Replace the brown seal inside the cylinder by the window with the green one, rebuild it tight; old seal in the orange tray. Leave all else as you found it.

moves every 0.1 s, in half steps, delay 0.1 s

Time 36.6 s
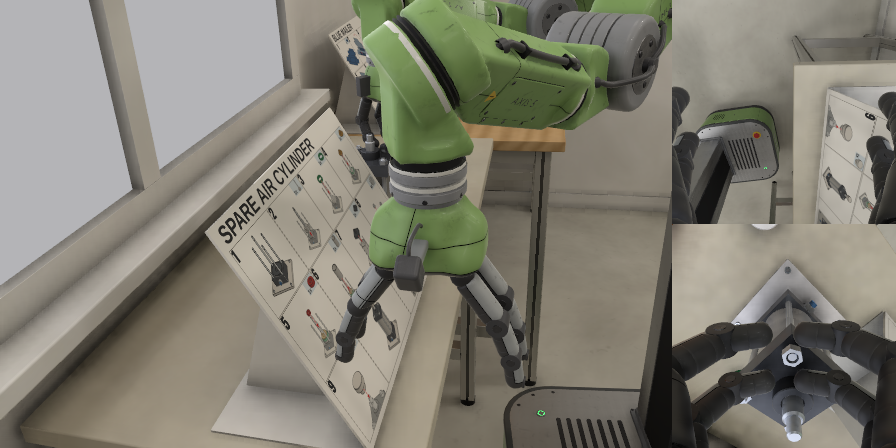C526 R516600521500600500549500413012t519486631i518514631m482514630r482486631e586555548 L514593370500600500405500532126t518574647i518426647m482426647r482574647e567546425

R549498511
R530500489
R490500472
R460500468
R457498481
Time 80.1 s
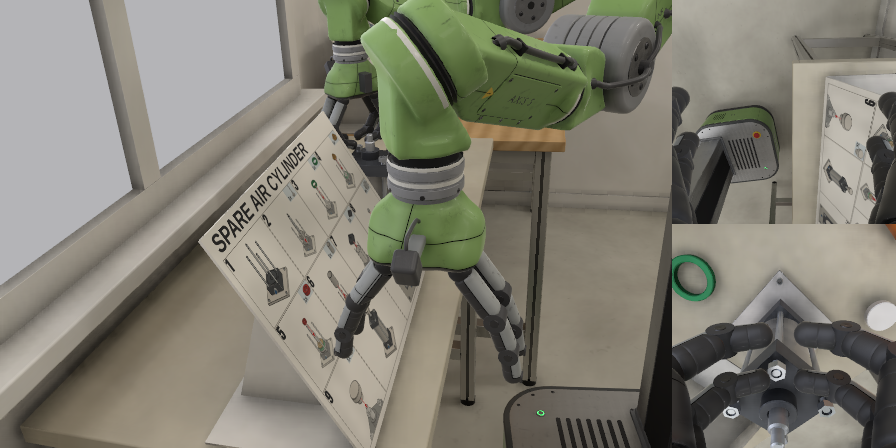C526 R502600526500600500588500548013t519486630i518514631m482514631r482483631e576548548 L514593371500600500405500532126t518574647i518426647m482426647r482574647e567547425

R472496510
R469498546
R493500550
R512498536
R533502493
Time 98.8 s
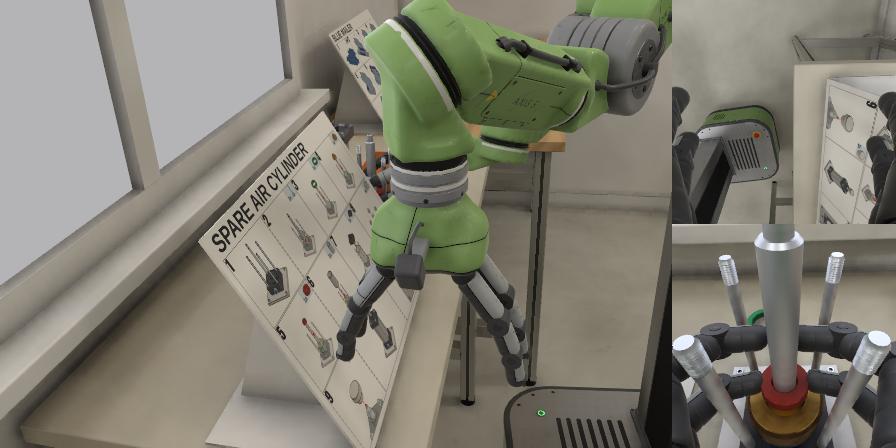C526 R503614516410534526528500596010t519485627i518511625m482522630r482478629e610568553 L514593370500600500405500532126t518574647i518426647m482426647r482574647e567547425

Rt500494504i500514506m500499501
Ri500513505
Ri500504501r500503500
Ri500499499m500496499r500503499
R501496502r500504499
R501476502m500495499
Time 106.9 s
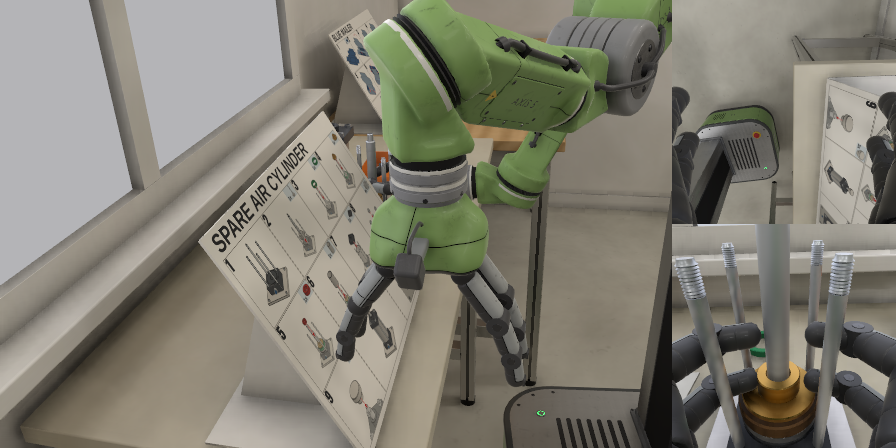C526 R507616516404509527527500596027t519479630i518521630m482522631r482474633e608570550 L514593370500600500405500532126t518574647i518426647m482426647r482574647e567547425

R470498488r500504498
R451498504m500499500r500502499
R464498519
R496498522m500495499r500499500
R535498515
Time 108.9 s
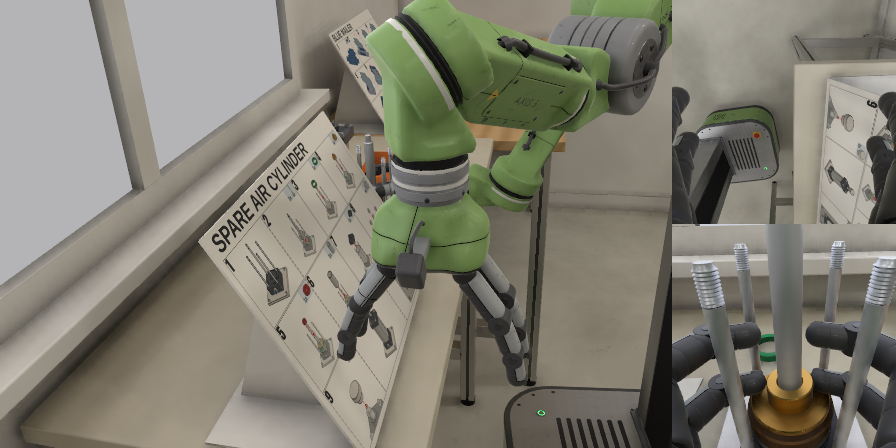C526 R502615515404508528528500596027t519479631i518521631m482525631r482479630e605570547 L515593370500600500405500532126t518574647i518426647m482426647r482574647e567547425

R505498511m500496499
Rm500499500
hold
hold
R500500506
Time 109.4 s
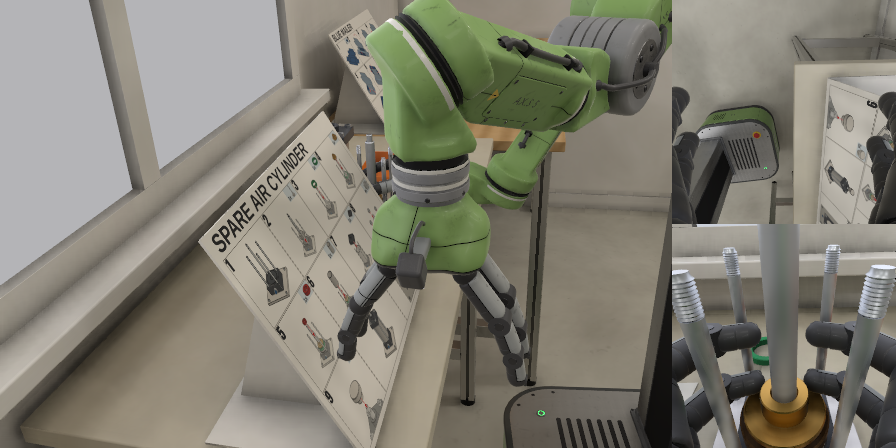C526 R502615516404508527527500596027t519479631i518521631m482521631r482478630e606570548 L515593370500600500405500532126t518574647i518426647m482426647r482574647e567547425

R505500511
R531500506
R553500495r500501500
R541500484
R513500480r500506498
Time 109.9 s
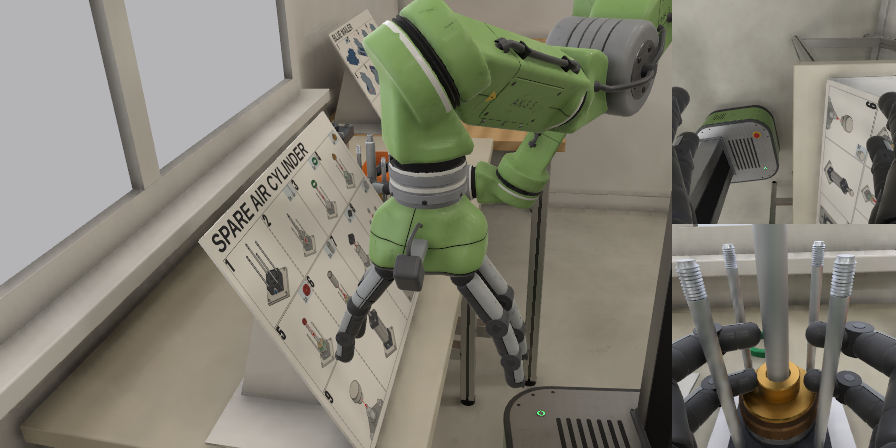C526 R507616516404509527527500596027t519479631i518521631m482521631r482475632e608570551 L514593370500600500405500532126t518574647i518426647m482426647r482574647e567547425

R471498487r500504499
R451500502
R461498517r500500499
R492498523m500496499r500499500
R534498515m500497499
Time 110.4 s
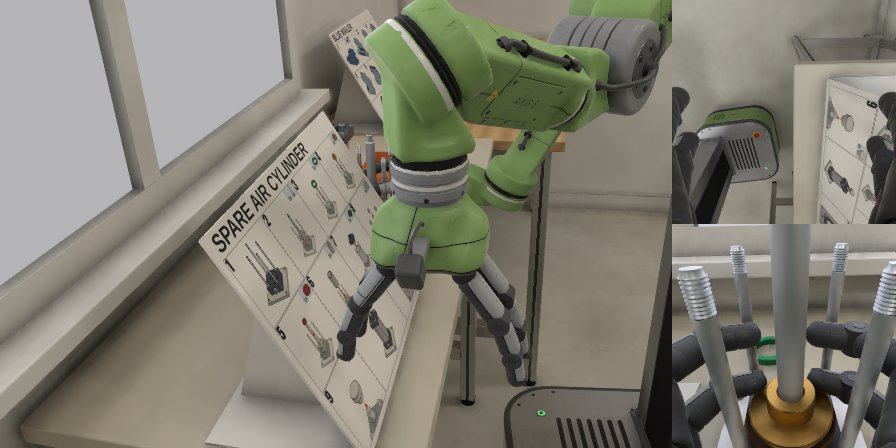C526 R501616516404508528528500596027t519479631i518521631m482523631r482480630e605570547 L514593370500600500405500532126t518574647i518426647m482426647r482574647e567547425

R554496501m500499500
R542498486
R511500480r500505498
R471498487r500504498
R451498502
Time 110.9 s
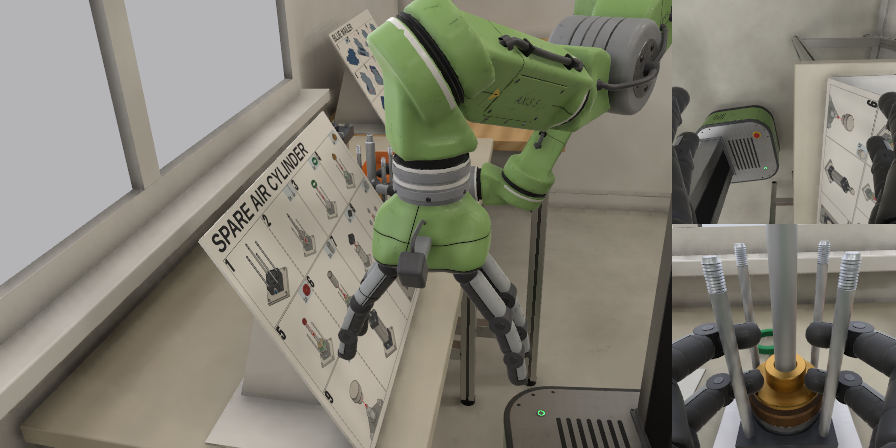C526 R507615514404508527528500596027t519479631i518521631m482522631r482478631e608570549 L515593370500600500405500532126t518574647i518426647m482426647r482574647e567547425

R461498517r500501500
R491496521m500496499r500499501
R532498516
R554496499
R544500485m500501500
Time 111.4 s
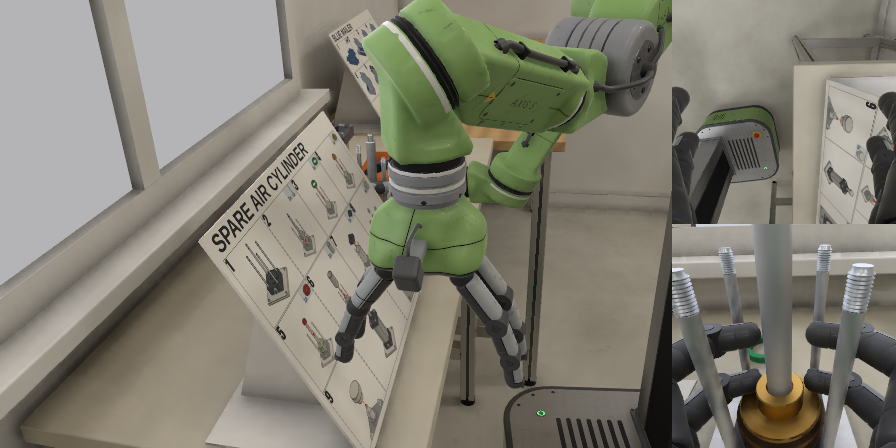C526 R504615516404509527527500596027t519479631i518521631m482521631r482475633e607570550 L514593370500600500405500532126t518574647i518426647m482426647r482574647e567547425

R513500480m500501500r500505497
R470498488r500504498
R449498502m500499500r500503498
R463498517r500501500
R488496522m500496500r500499501
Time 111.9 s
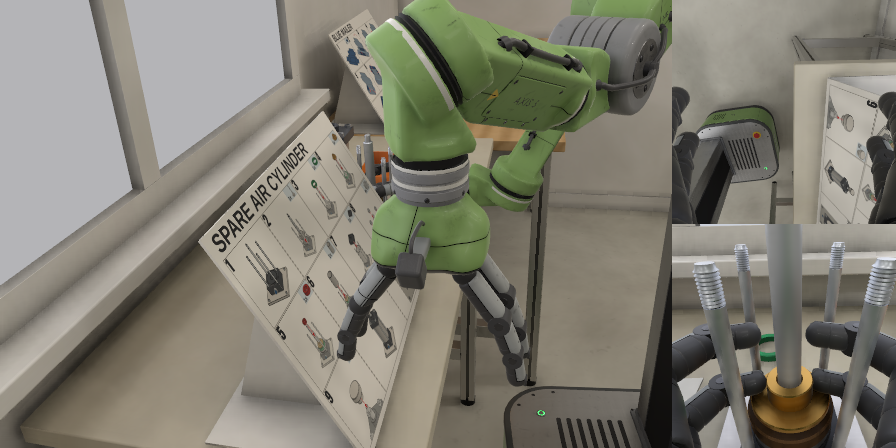C526 R502615515404508528528500596027t519479631i518521631m482525631r482480630e606570547 L515593370500600500405500532126t518574647i518426647m482426647r482574647e567547425

R505498519m500497499
hold
hold
R503500503m500501500
R507500502r500501499
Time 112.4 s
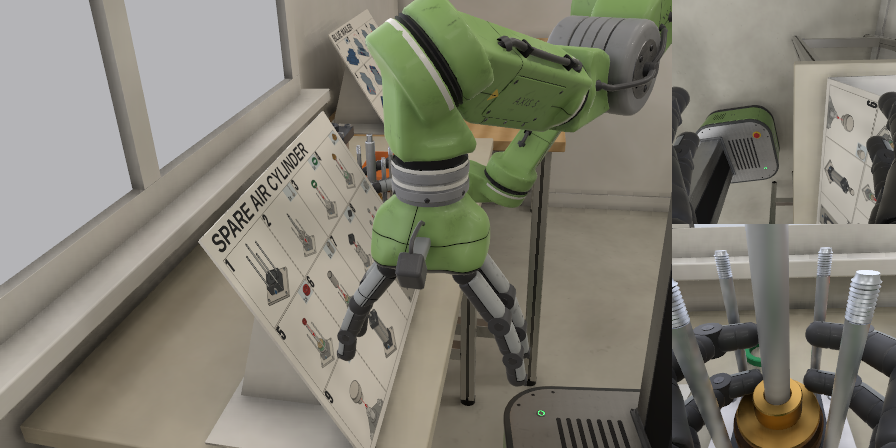C526 R502615517404508527527500596027t519479631i518521631m482521630r482478631e606570549 L515593370500600500405500532126t518574647i518426647m482426647r482574647e567547425

R529500498
R550498492
R541500484r500504498
R513500480r500506497
R471498487r500504498
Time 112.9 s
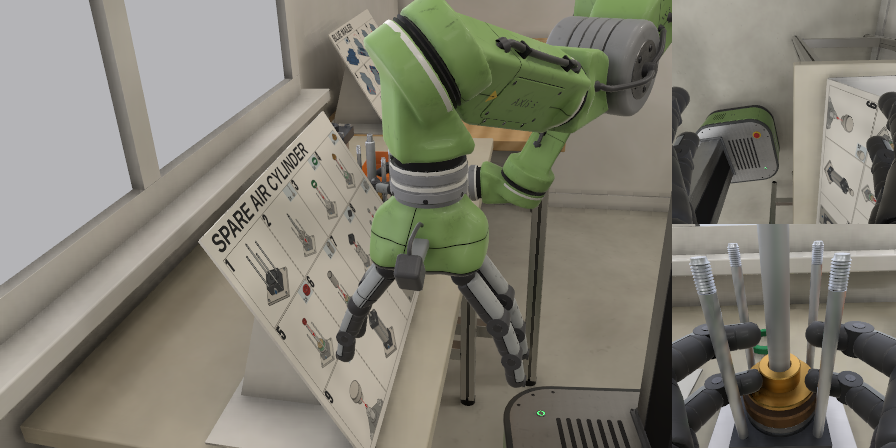C526 R508615515404508527527500596027t519479631i518521631m482522631r482477631e609571551 L515593370500600500405500532126t518574647i518426647m482426647r482574647e567547425

R451498504m500499500
R463498517r500499500
R491496521m500496500r500499501
R532498516m500497499
R554496501m500499500
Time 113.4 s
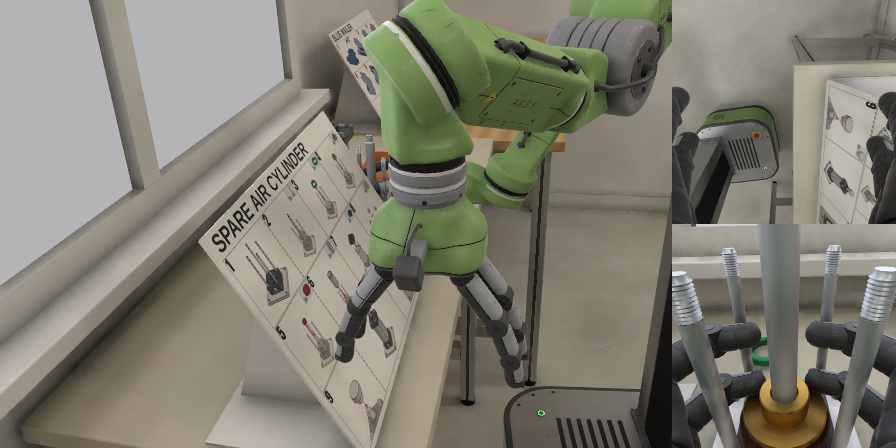C526 R502615517404509527527500596027t519479631i518521631m482522631r482478631e606570548 L514593370500600500405500532126t518574647i518426647m482426647r482574647e567547425

R544498485
R513500480
R470498488r500504498
R451500502
R461498517r500500499
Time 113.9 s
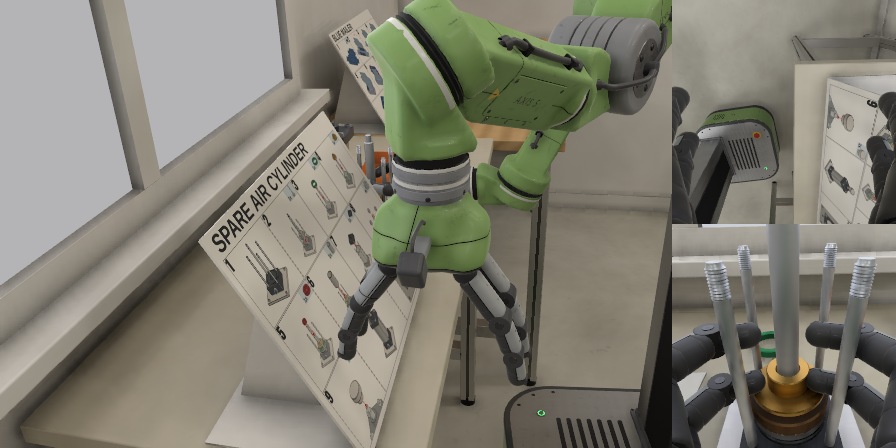C526 R505615514404508528528500596027t519479631i518521631m482524631r482479630e607570548 L515593370500600500405500532126t518574647i518426647m482426647r482574647e567547425

R492496523m500497499r500499500
R534498515m500497499
R556498499m500499500e524498518
R542500486e509496502
R511500480r500505498e491496484
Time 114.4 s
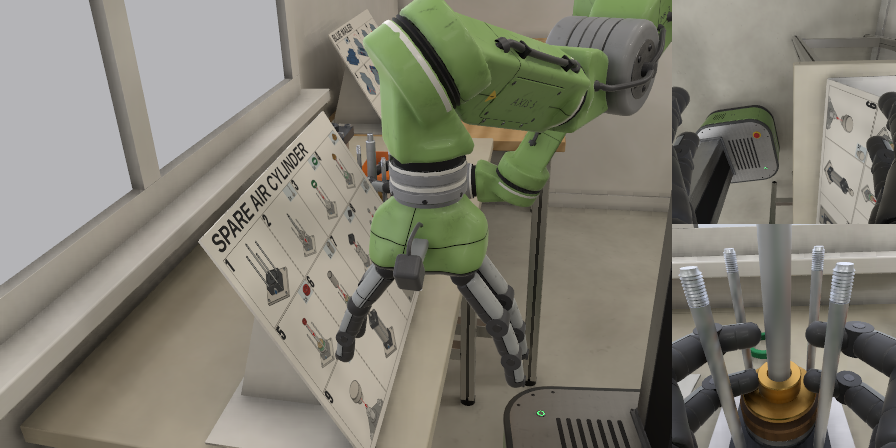C526 R508615516404509527527500596027t519479631i518521631m482521631r482475632e609570551 L514593370500600500405500532126t518574647i518426647m482426647r482574647e567547425

R470498488r500504499e476496476
R450498500e473496479
R462498511r500501500e484498494
R487498514m500496499r500499500e500500506
R506498513e507500510
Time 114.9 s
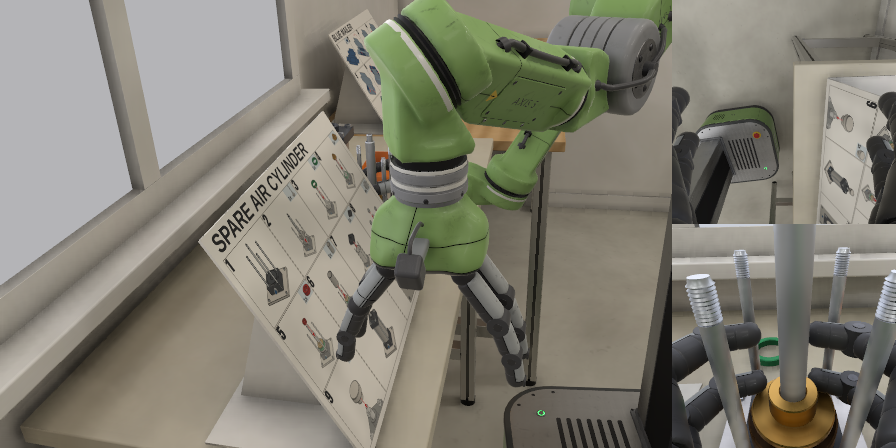C526 R501615515404509527528500596027t519479631i518521631m482523631r482480630e605570547 L514593370500600500405500532126t518574647i518426647m482426647r482574647e567547425

Re504500505
Rm500500499
Rm500501500
hold
R500498506
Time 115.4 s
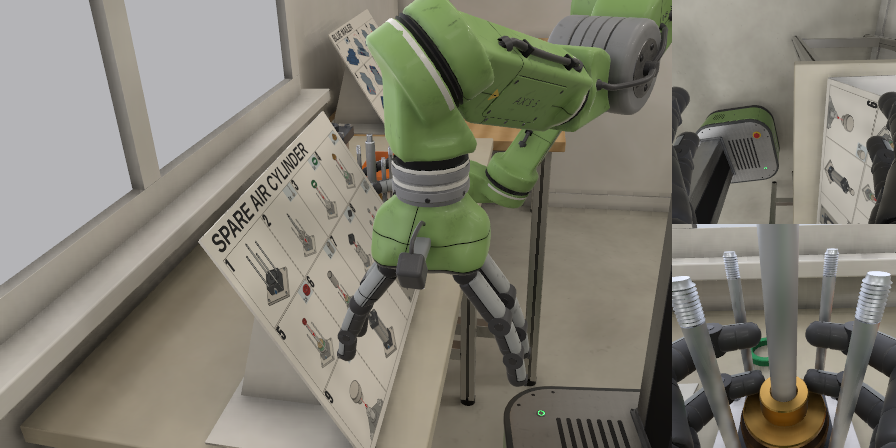C526 R502615516404508527527500596027t519479631i518521631m482521630r482478630e606570548 L515593370500600500405500532126t518574647i518426647m482426647r482574647e567547425

R505498509
R531498506
R553500495
R541500484r500503499
R511500480
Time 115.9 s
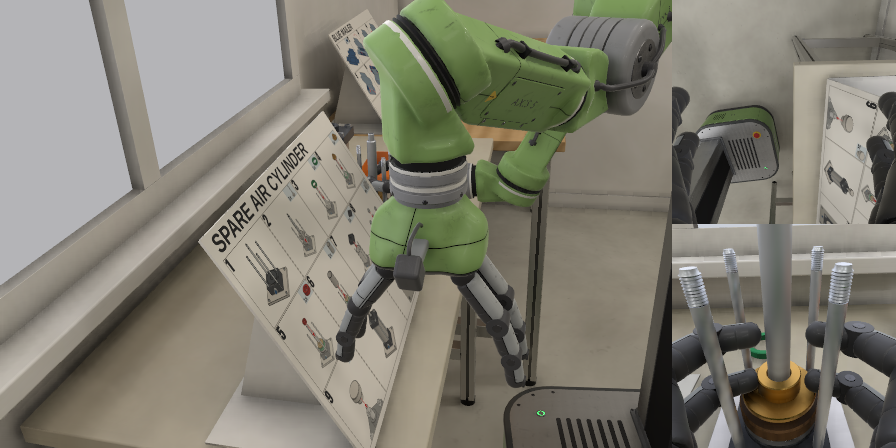C526 R508615516404509527527500596027t519479631i518521631m482522631r482475632e609570551 L514593370500600500405500532126t518574647i518426647m482426647r482574647e567547425

R471498487r500504499
R451498502m500499500
R463496517r500500499
R492498523r500499500
R532500516m500497499
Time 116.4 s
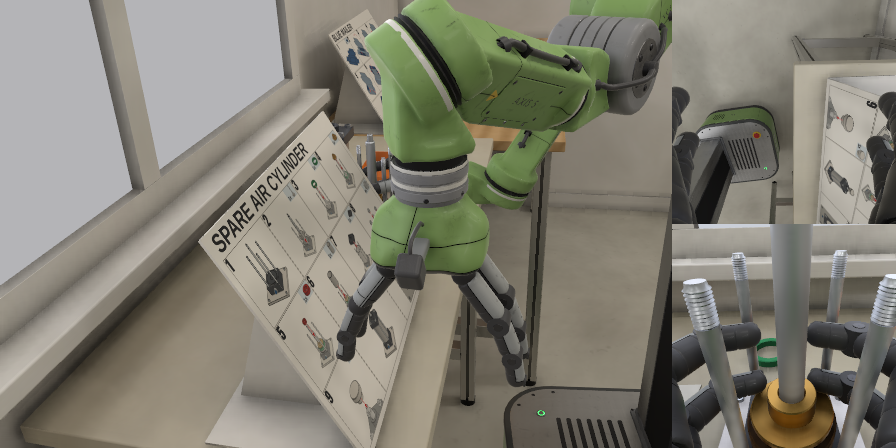C526 R501615516404508528528500596027t519479631i518521631m482523631r482479630e605569547 L514593370500600500405500532126t518574647i518426647m482426647r482574647e567547425

R554498501
R544498485m500500499
R513500480m500501500r500505498
R470498488r500504498
R451500502m500499500
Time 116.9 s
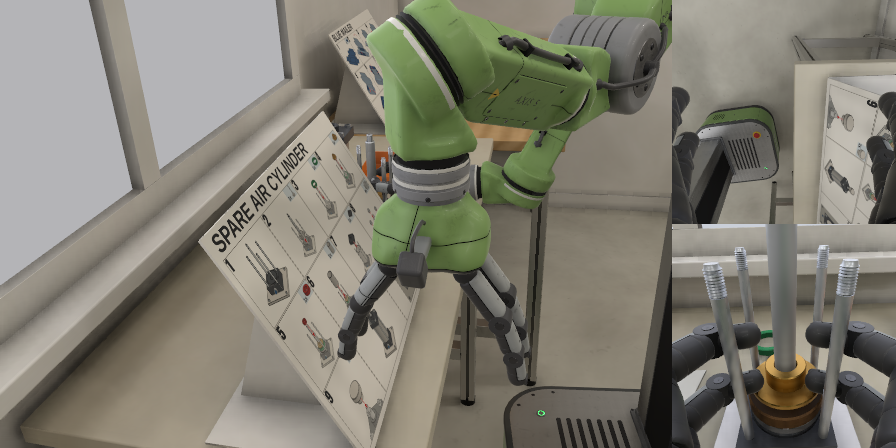C526 R507615514404508527527500596027t519479631i518521631m482522630r482478631e608570550 L515593370500600500405500532126t518574647i518426647m482426647r482574647e567547425

R463498517r500500499
R494498523r500499501
R534498515
R554498501
R542498486r500502499
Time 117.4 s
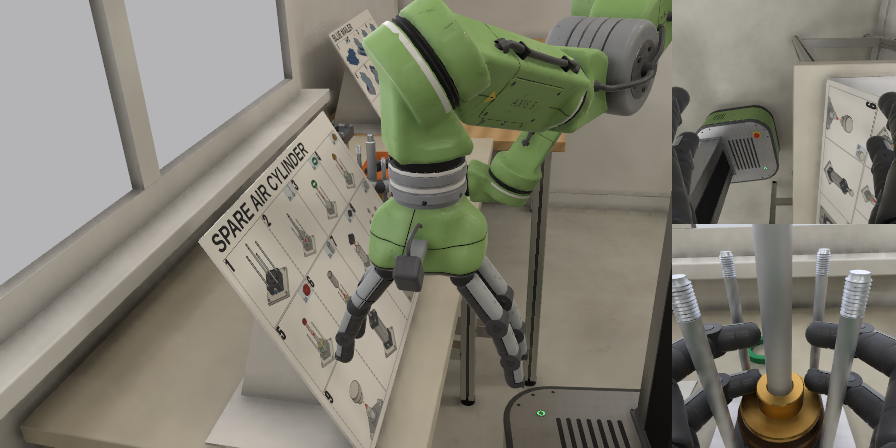C526 R505615516404509527527500596027t519479631i518521631m482522631r482475632e607570550 L514593370500600500405500532126t518574647i518426647m482426647r482574647e567547425

R511500480
R469500486r500504498
R451500502
R463498517r500500499
R494498523r500499500
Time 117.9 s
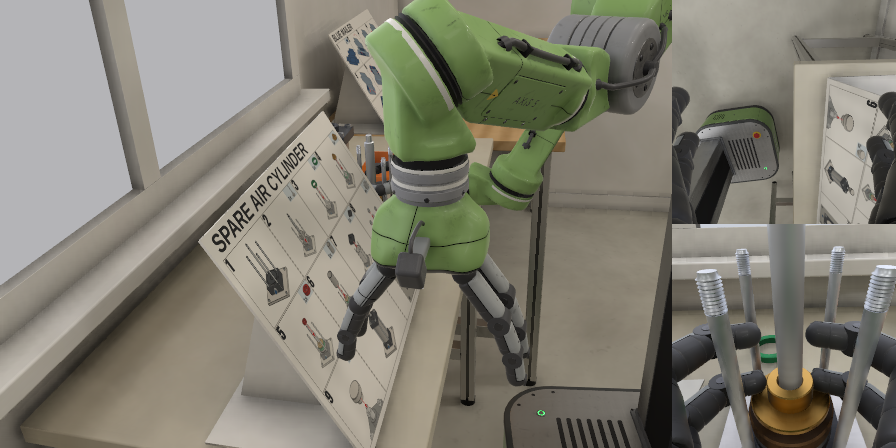C526 R502615515404508528528500596027t519479631i518521631m482525631r482480630e606570547 L515593370500600500405500532126t518574647i518426647m482426647r482574647e567547425

R534498515
R554498501
R542498486
R509500481r500505499
R469498486r500504499
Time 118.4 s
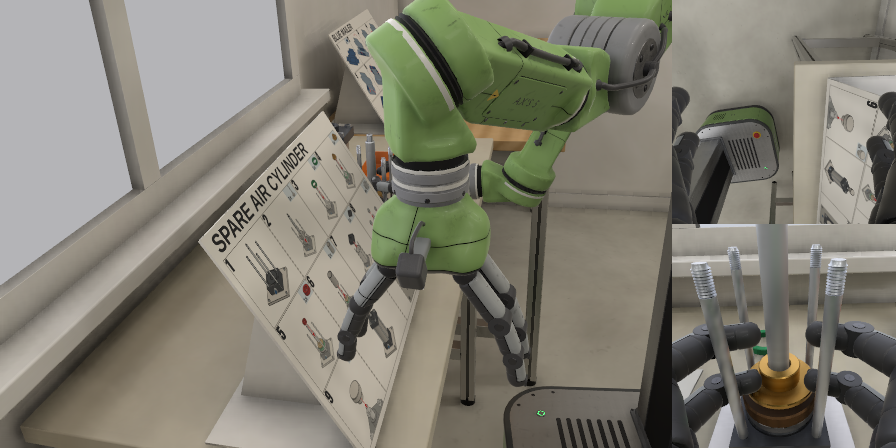C526 R508615515404508527527500596027t519479631i518521631m482521631r482477631e609570551 L515593370500600500405500532126t518574647i518426647m482426647r482574647e567547425

R450500500t500497500i500503500m500503500r500499499
R464498512t500494500i500506500m500505500r500495500
R490498515499500498500t500495500i500505500m500503499r500494500
R504498513497500490500
R504498507495500483500m500501500
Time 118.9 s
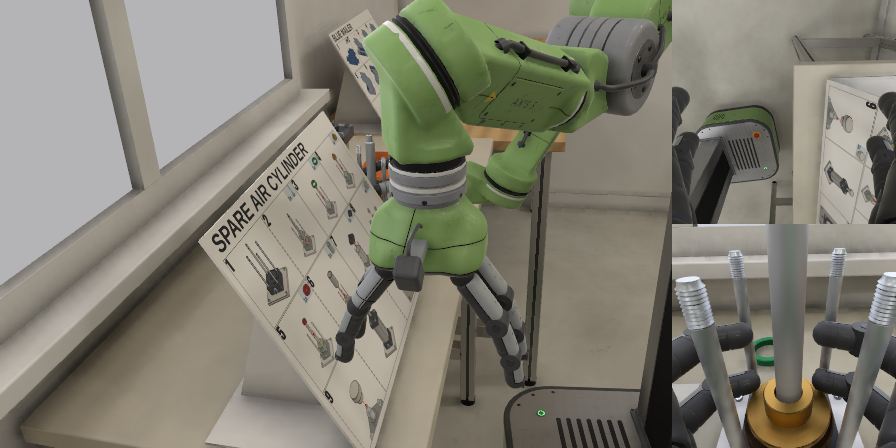C526 R501615516404510528528499596037t519473631i518526631m482527631r482474631e605570548 L514593370500600500405500532126t518574647i518426647m482426647r482574647e567547425

R505496503491500477500m500499500
R506498500491500477500
R508502500493500477500
R512504497493500477500t500503500i500497500m500498500r500503500
R510502497496500485500t500505500i500495500m500495500r500505500
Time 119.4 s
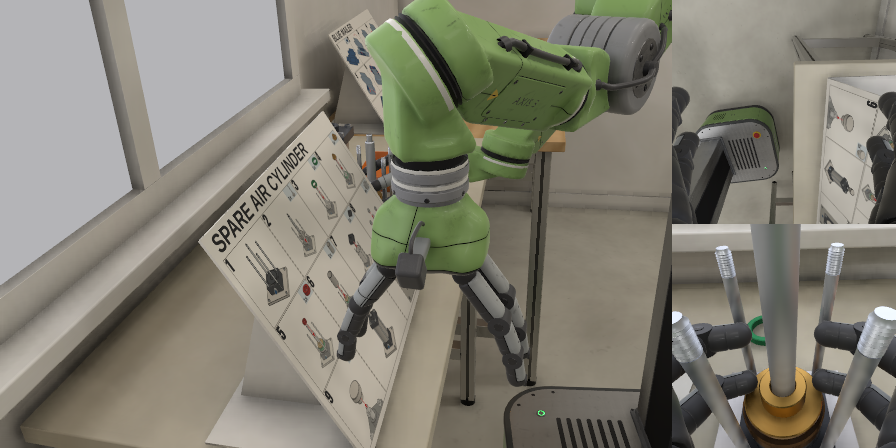C526 R503616516408530526528500596038t519473631i518527631m482527630r482473631e609568552 L515593370500600500405500532126t518574647i518426647m482426647r482574647e567547425

Rt500505500i500495500r500505500
Ri500495500m500495500r500505500
Rt500502500i500496500m500495500r500501500
Rt500502500i500497500m500501500r500499500
Rt500503500m500501500
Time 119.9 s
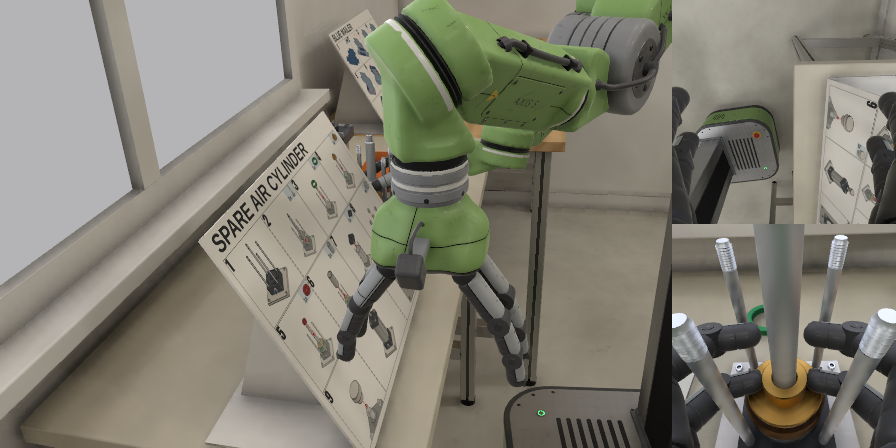C526 R503616515410534526528500596025t519479631i518520631m482522631r482477631e609567552 L515593370500600500405500532126t518574647i518426647m482426647r482574647e567547425

Rt500501498i500495497m500494497r500507497
Rt500505496i500488494m500486494r500515494
Rt500509494i500483490m500480489r500520489
Rt500507497i500488494m500482491r500518491
Rt500502499i500494497m500484492r500516492
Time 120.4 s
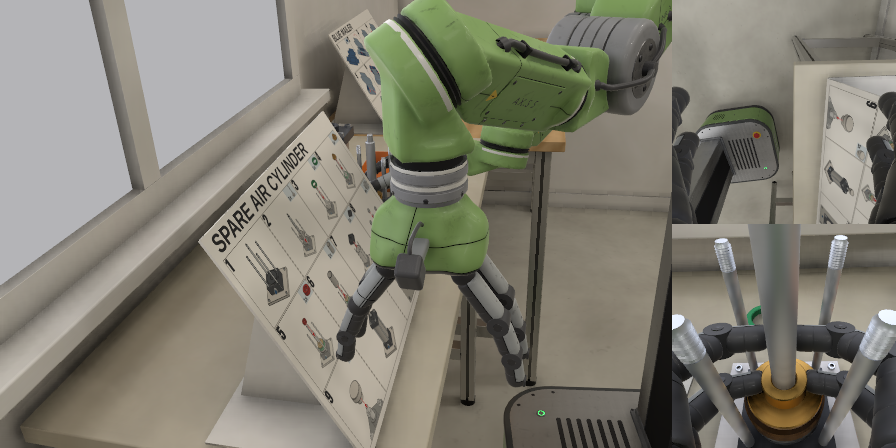C526 R503616516410534526528500596006t519487626i518509625m482520629r482479630e609567552 L514593370500600500405500532126t518574647i518426647m482426647r482574647e567547425

Rt500493505i500511506m500498502r500503501
Rt500492506i500514507
R502498501t500495504i500514505r500504500
Rt500499501i500505502m500496500r500505500
Ri500499499m500495499r500506499
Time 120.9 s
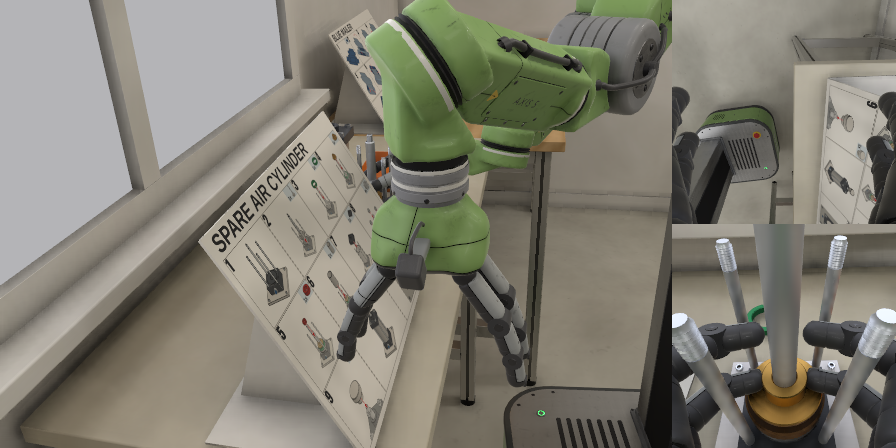C526 R504616515410534526528500596024t519481631i518521632m482522632r482478632e609567552 L515593370500600500405500532126t518574647i518426647m482426647r482574647e567547425

Rm500494499
Rm500494498r500507498
R501498502500496500500m500493498
R501496502500490500500i500499500m500493497r500508497
R501494502500488500500m500492497
R501490502500486500500m500491496r500509496
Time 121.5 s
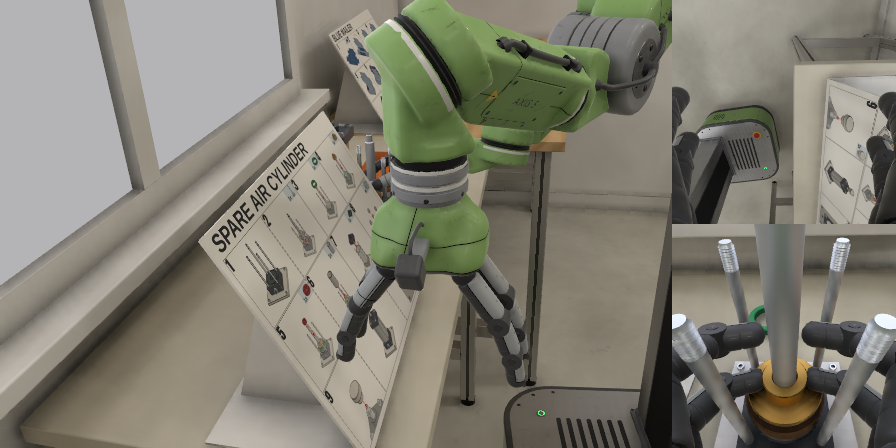C526 R503616515409535522523499597022t519481631i518519631m482522632r482479632e610567554 L515593370500600500405500532126t518574647i518426647m482426647r482574647e567547425

R502486501501488502500
R502484501
R502486501m500490496r500510496
Rm500490495
Rm500489495r500511495
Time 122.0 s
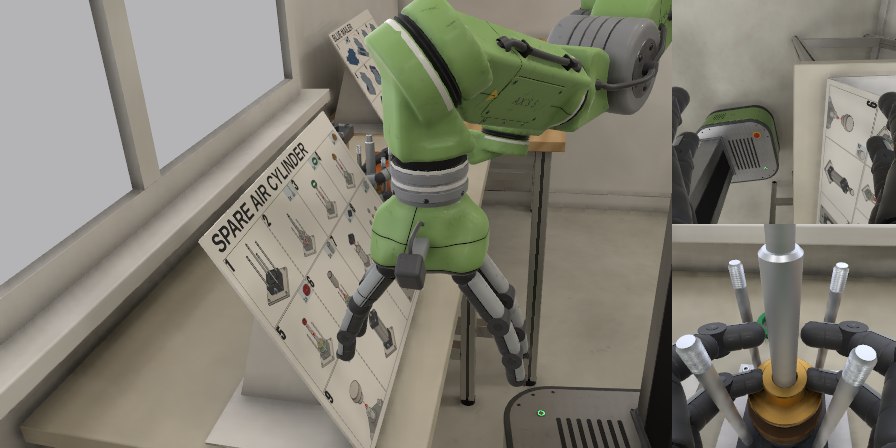C526 R503613515407534517517499598021t519481631i518518631m482521632r482479632e613567557 L515593370500600500405500532126t518574647i518426647m482426647r482574647e567547425

hold
Rm500488495
R502484501m500488494r500512494
R502460501
R502430501m500487493
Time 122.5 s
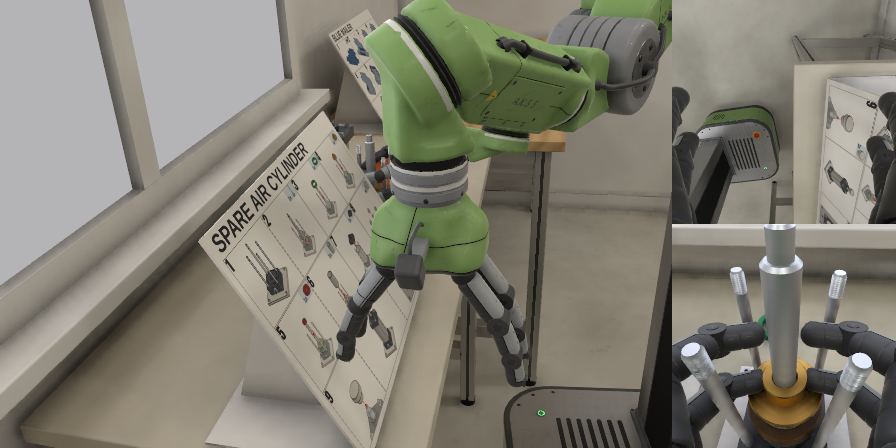C526 R503611515407534517517499598021t519481631i518518631m482521632r482479631e613567557 L514593370500600500405500532126t518574647i518426647m482426647r482574647e567547425

R502404499r500513494
R502388499m500486493
R501382502
R495392512r500514493
R485412527500504500500m500485493
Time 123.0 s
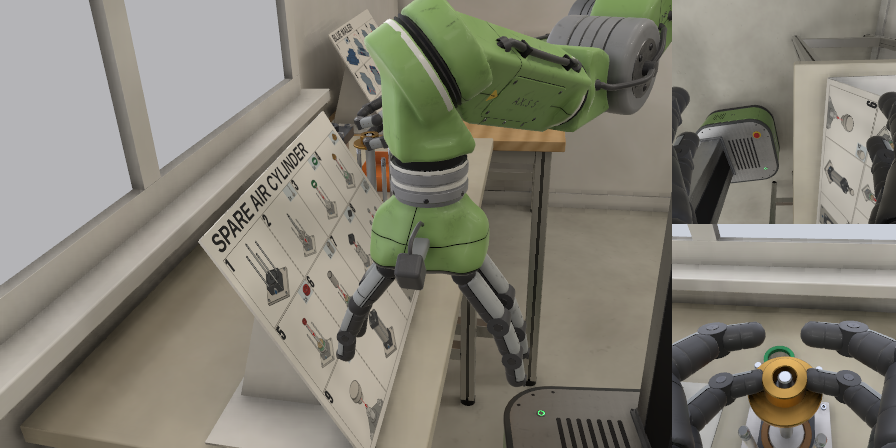C526 R503586515407534516517499599021t519481631i518518631m482521631r482479631e616562560 L515593370500600500405500532126t518574647i518426647m482426647r482574647e567547425

R469444551500508500500
R452474574500512500500r500515493e491484492 Le500502500
R444506587498512501500m500484492
R446536586499512502500
R454562578501512502500r500516493
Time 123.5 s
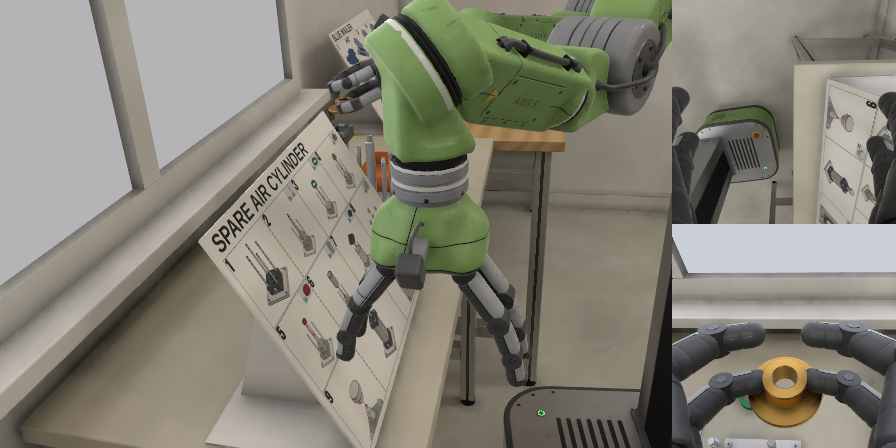C526 R492578531409535523524500597021t519481631i518518631m482521631r482479631e615559559 L515593370500600500405500532126t518574647i518426647m482426647r482574647e567547425

R464582564500510500500m500483492
R469594552500508500500r500516492
R472602548500506500500m500482491
R473602545500506500500r500517492
R474602547500506500500
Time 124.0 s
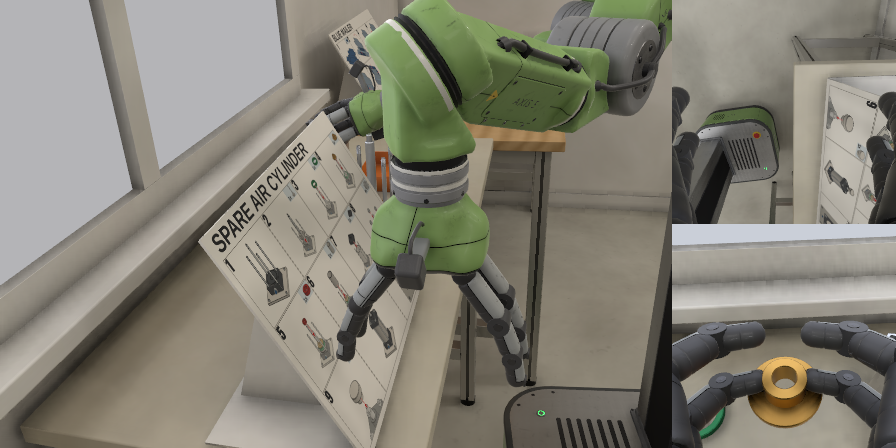C526 R482600546411534530532500595021t519481631i518518631m482521631r482479631e609563557 L515593370500600500405500532126t518574647i518426647m482426647r482574647e567547425

R477604542500506500500m500482491
R483608534m500481491r500518492
R490602522m500481490r500518491
R498584509
R502558501r500519491
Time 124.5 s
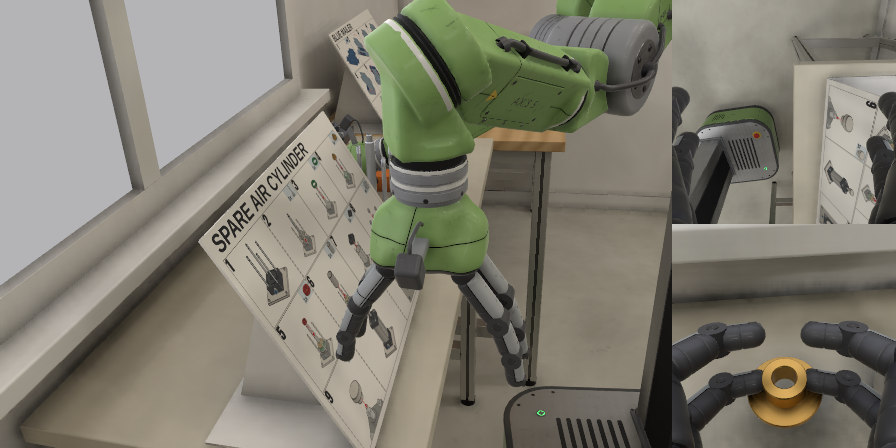C526 R477626555412534534535499594021t519481631i518518631m482521631r482479631e598568554 L514593370500600500405500532126t518574647i518426647m482426647r482574647e567547425

R504532501m500480490
R504514501t500494499i500506500m500487491r500513492
Rt500492500i500509500m500490492r500509493
Rt500493500m500491492r500508493
Ri500504500m500492494r500507494
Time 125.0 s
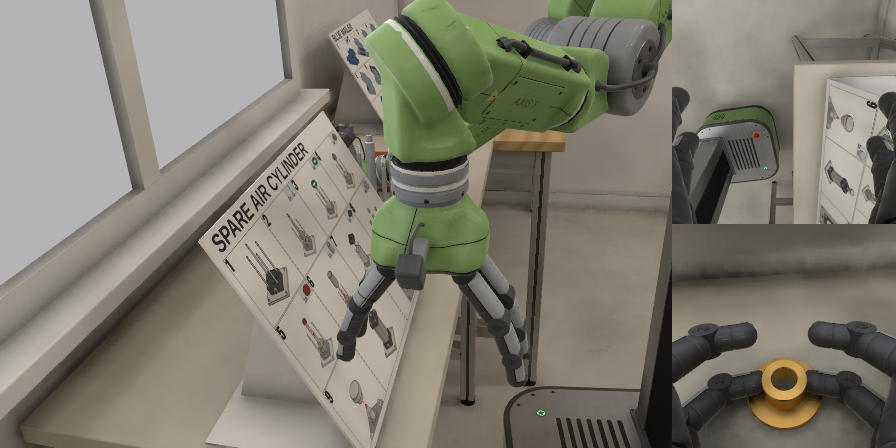C526 R477632555412534533535499594034t519475631i518525631m482521629r482479629e594569553 L515593370500600500405500532126t518574647i518426647m482426647r482574647e567547425

Rm500494496
Rm500495497r500506497
Rm500496498r500505498
Rr500504499
Rm500497499r500503499
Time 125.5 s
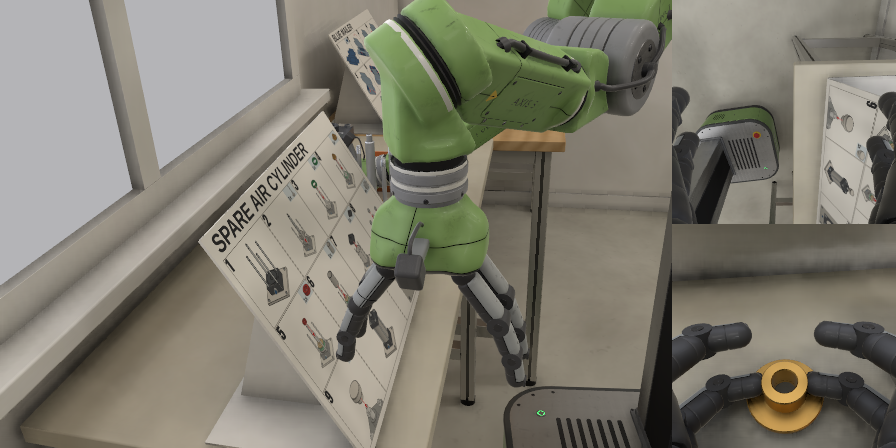C526 R477632555412534533535499594038t519473631i518527631m482522628r482479628e594569553 L514593370500600500405500532126t518574647i518426647m482426647r482574647e567547425

Rm500498500r500502500
R502498501500502500500m500499500r500501500
Rm500500501r500500501
Rm500501501r500499501
Rm500501501r500499501
